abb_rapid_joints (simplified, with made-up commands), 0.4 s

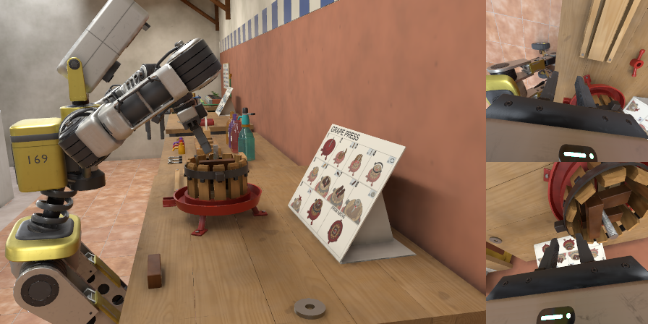R joints 126 30 -95 128 -81 91 109, 351 -89 239, 41 -11 -91, 24 97 -1, 33. L joints 109 70 -74 137 -59 108 -31, 260 241 232, 0 0 -100, 97 -24 0, 33. Torso joints 327. Base. Camera 73 -1179 445, 32 92 -22, 94 -34 -3
T_ROB_R: MoveAbsJ [125.8,30.0,-95.1,127.6,-81.0,90.8,109.4], v10, fine, tool0;
T_ROB_R: g_MoveTo 33.1;
T_ROB_L: MoveAbsJ [108.9,69.8,-73.8,136.7,-59.5,107.5,-31.3], v10, fine, tool0;
T_ROB_L: g_MoveTo 33.1;
Set_torso [327.0];
Set_base [0.0,0.0,0.0];

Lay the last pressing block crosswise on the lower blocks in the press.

T_ROB_R: MoveAbsJ [125.8,29.9,-95.1,127.6,-81.0,90.8,109.5], v200, fine, tool0;
T_ROB_L: MoveAbsJ [108.8,69.7,-73.9,136.5,-59.8,107.4,-31.4], v150, fine, tool0;
Set_base [-32.4,3.0,-9.8];
